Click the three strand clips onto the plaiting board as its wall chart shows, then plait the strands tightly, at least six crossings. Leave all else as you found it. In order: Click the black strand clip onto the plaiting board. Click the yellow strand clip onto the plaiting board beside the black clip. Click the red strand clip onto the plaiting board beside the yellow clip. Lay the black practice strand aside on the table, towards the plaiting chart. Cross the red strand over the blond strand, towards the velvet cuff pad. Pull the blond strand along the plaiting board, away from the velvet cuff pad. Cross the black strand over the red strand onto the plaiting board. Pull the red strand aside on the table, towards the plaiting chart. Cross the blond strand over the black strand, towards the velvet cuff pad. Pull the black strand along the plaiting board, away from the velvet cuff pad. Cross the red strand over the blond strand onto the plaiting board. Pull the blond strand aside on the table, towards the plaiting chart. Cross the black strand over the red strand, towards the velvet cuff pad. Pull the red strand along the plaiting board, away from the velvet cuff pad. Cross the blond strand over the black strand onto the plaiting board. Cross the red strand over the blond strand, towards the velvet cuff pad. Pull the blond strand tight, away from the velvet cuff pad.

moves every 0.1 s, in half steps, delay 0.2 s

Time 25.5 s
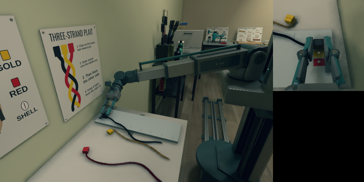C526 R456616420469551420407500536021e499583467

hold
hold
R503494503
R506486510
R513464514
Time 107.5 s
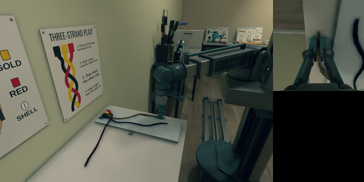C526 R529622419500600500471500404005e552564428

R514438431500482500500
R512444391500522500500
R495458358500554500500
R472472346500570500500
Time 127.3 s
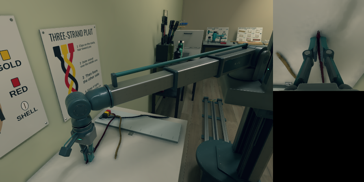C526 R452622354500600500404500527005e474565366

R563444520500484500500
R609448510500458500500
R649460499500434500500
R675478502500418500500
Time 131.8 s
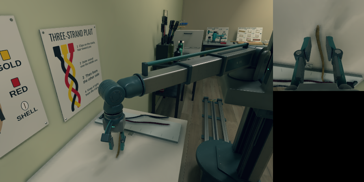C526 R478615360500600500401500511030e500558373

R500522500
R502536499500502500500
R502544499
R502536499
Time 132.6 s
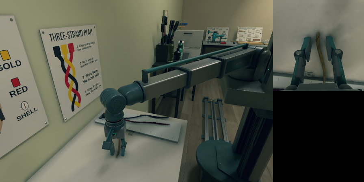C526 R479622360500600500401500512030e500564373

hold
hold
hold
hold
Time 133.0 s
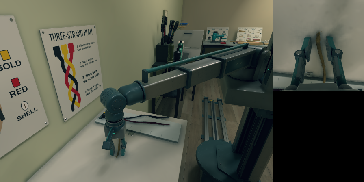C526 R479622360500600500401500512027e500565373

hold
hold
hold
R500494500500496500500
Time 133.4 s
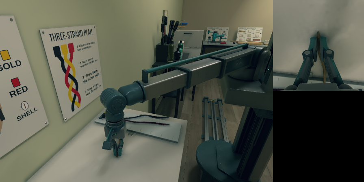C526 R479622360500600500401500512005e500565373

R501482498500488500500
R486468492500486500500
R460460488
R432472482500506500500
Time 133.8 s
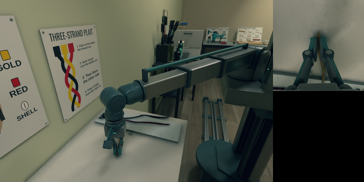C526 R479621360500600500400500508005e500564373

R414498482500524500500
R425522485500530500500
R453536492
R483532495
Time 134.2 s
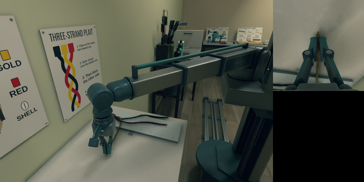C526 R468617357500600500401500513005e491560370

R498520499
hold
hold
hold
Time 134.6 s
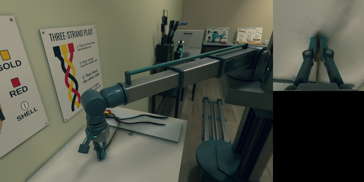C526 R464622356500600500402500519005e485564369

hold
hold
R500500500500502500513
R500498500
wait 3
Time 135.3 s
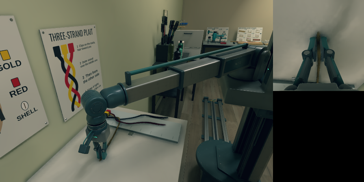C526 R464622356500600500402500520009e485564369

hold
R500496500
R500484500
R505468503500496500500
R522452518500484500500
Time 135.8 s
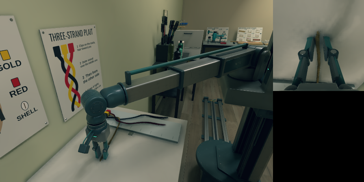C526 R464622356500600500402500520018e485564369

R546446539500468500500
R577460570500446500500
R604482591500428500500
R619500605500418500500
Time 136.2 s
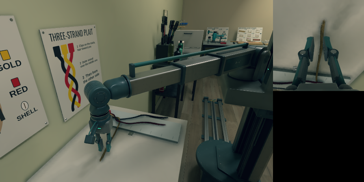C526 R468614360500600500400500508018e489558371

R625504609500416500500
R625506609501414498500
R625506609501414498503
R625506609501414498500
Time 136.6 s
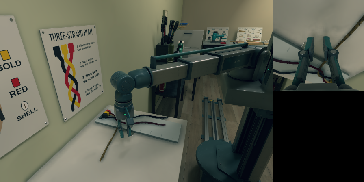C526 R488613378499600500408499462018e508556388

R625504609500414500500
R625504609500412500500
R623504606502414501500
R615504600502420499500
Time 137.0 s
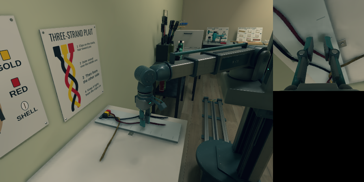C526 R510614397500600499439499421021e530557406

R602504586502430499500
R574502565501448498500
R549502544500466500500
R526500521500482500500
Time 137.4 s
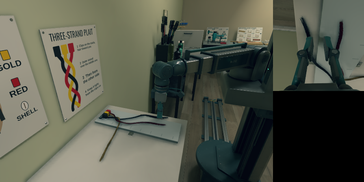C526 R529615414500600500481500402021e550558423

R510500509
hold
hold
hold
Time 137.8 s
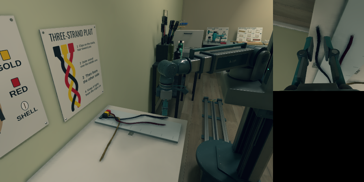C526 R534615418500600500492500400021e557558428

R500514500500486500500
R502530499500474500500
R502542499500476500500
R501542498500486500500
R500530500
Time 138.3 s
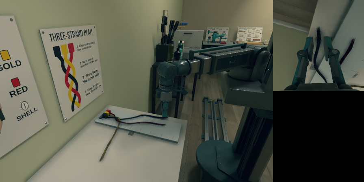C526 R534618418500600500501500400021e557559428

hold
hold
R500502500500500500490
R500502500500500500479
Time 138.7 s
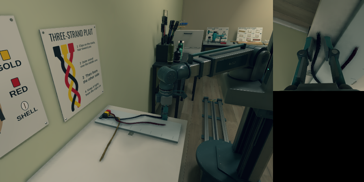C526 R534622418500600500505500400021e557564428

hold
hold
hold
hold
hold
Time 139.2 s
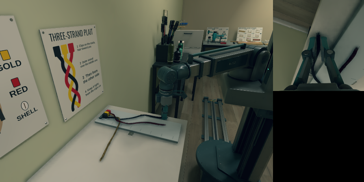C526 R534622418500600500505500400007e557564428

hold
R502490501500498500500
R503476497
R505454483500504500500
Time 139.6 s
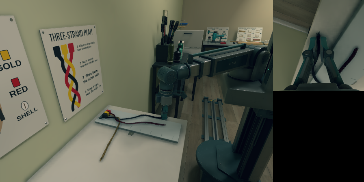C526 R534623418500600500505500400005e557564428

R502438459500516500500
R492434417500538500500
R482442380500560500500
R464462352500578500500
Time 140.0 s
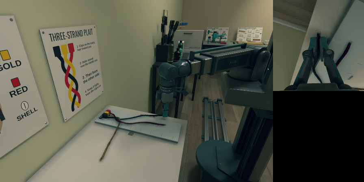C526 R534616415500600500502500400005e557559426

R446480343500586500500
R424492348498590499500
R405498358498590499500
R387502371498590499500
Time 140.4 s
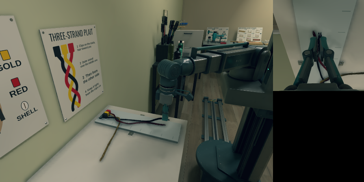C526 R531608396499600501469500405005e551552405

R372506388498590499500
R365522407499586502500
R365540424499580502500
R386558446499566502500
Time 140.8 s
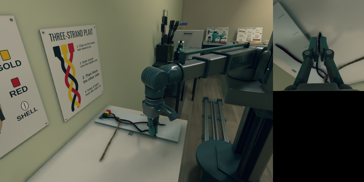C526 R511608370500600500420501440005e532552383

R414562463500550500500
R452556479500528500500
R480544491
R495526497499504502500
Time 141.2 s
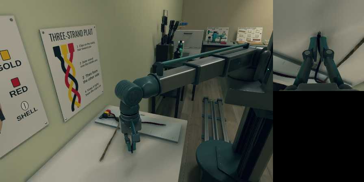C526 R491616358500600501403501478005e512559372

hold
hold
hold
hold
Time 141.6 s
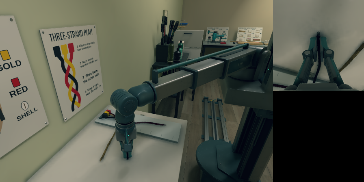C526 R488622357500600500401500483005e509564371

hold
hold
R500500500500500500513
hold
R500498500
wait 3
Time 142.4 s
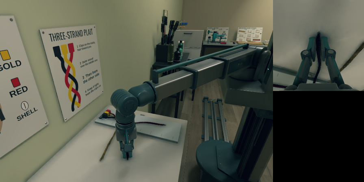C526 R488622357500600500401500483015e509564371

R500498500
R500486500
R503470505500496500500
R514452516500488500500
R532446537500474500503
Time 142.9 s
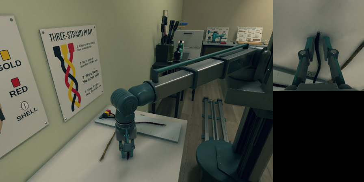C526 R488621357500600500401500483018e509564371

R559462567500452500500
R581484593500432500506
R596502610500420500500
R598506614500416500503
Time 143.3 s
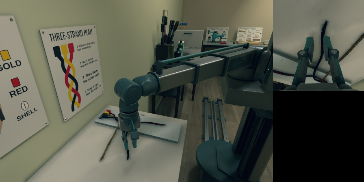C526 R493613362500600500405500470021e514556376

R600506615501416498500
R597506612501418498500
R589506602501426498500
R575506584500436500500
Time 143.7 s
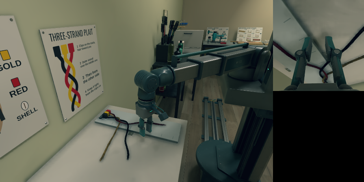C526 R509614382499600500430499429027e531557395

R554504562502454501500
R533502540502470501503
R516502519
R506502508501494498500
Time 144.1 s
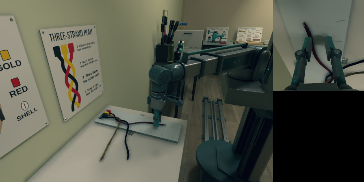C526 R522615396500600499460499408027e545558410

hold
hold
hold
hold
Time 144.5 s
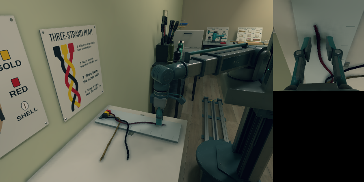C526 R525615400500600500469500405030e547558412

hold
R504508499500506500500
R508516500500512500500
R508524500500512500500
R506526500500510500470
R504520499
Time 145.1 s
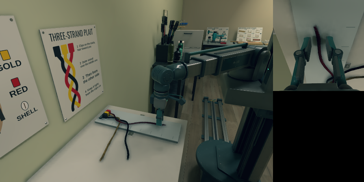C526 R526616400500600500466500406030e548559412

hold
hold
hold
hold
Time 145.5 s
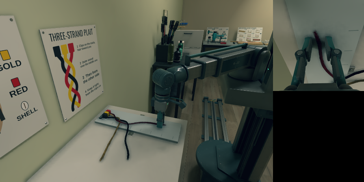C526 R527619400500600500462500407022e549562412

hold
hold
R500500500500498500500
R502490501500490500500
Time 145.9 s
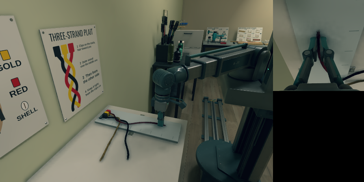C526 R527620400500600500462500407005e549562412

R507478506500480500500
R520472534500460500500
R532476568500444500500
R532486614500426500500
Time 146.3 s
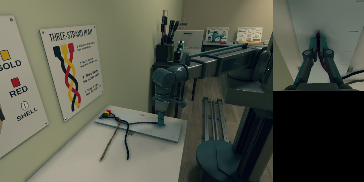C526 R527618400500600500467500406005e549560412

R522492644500414500500
R495498662500406500500
R465500667502402501500
R434500659502402501500
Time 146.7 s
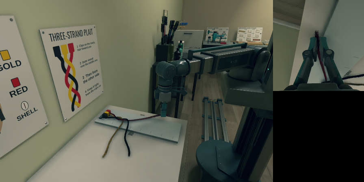C526 R531615413500600500499500400005e555558427

R414500647502406501500
R406500622502416501500
R410500599502430501500
R429500566502448501500
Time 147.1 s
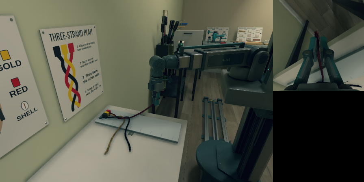C526 R525615441500600499554499416005e547558449

R452500541502466501500
R482500514501488502500
R508500492501506502500
R540500467500528500500
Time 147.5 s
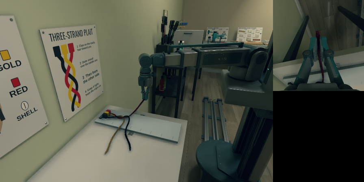C526 R510615458501600499583499445005e535558460

R562500444500544500500
R582500414500564500500
R591502389500578500500
R586504367498586499500
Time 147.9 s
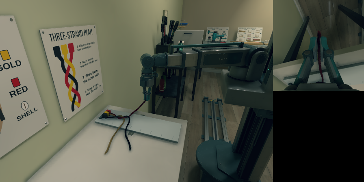C526 R514615454500600500577500436005e539558456

R574508360498586499500
R553518375498574499500
R534530401498556499500
R518536440498534499500
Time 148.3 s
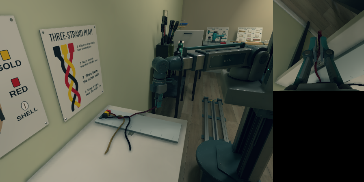C526 R528615436499600500544501410005e554558440

R506534470
R503524490
hold
hold
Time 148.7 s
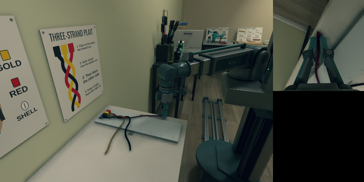C526 R534621420500600500514500401005e557563429

hold
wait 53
R500500500500500500513
hold
R500498500
